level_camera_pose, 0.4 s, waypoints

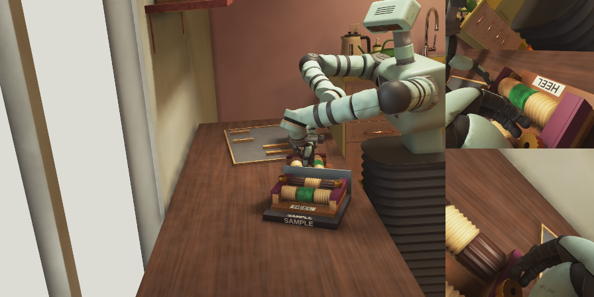R 253 554 1602, 0 100 0, -98 0 21, 36, tips 13 15 105, 20 64 105, 5 63 105. L 232 554 1437, 0 100 0, -37 0 -93, 38, tips 13 -13 105, 21 -64 106, 6 -64 106. Base. Camera 625, -3 31 95, 100 8 0
R563639650500600500402500521036t500500500i500500500m500500500 L558638609500600500463500407038t500500500i500500500m500500500 B500500500

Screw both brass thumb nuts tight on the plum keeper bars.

R563639650501600500416501446036 L558639609501600499539499408037t500499500i499500500
